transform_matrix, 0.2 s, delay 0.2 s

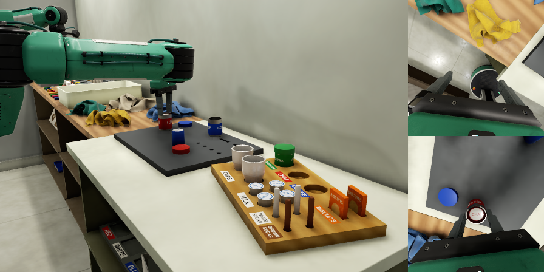R 691 -95 92, 0 0 -100, -98 -19 0, 49. L 517 289 240, 0 0 -100, 0 -100 0, 110. Base. Camera -272 -1045 378, 75 60 -28, 62 -79 -2
right matrix: 0.185 -0.983 0.004 0.691 -0.983 -0.185 -0.002 -0.095 0.002 -0.003 -1.000 0.092; gripper: 0.049
left matrix: 1.000 0.000 -0.002 0.517 0.000 -1.000 -0.001 0.289 -0.002 0.001 -1.000 0.240; gripper: 0.110
base: 0.000 0.000 0.000

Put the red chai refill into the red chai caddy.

right matrix: 0.185 -0.983 0.005 0.689 -0.983 -0.185 -0.002 -0.097 0.003 -0.005 -1.000 0.101
left matrix: 1.000 0.000 -0.001 0.517 0.000 -1.000 0.000 0.288 -0.001 0.000 -1.000 0.241
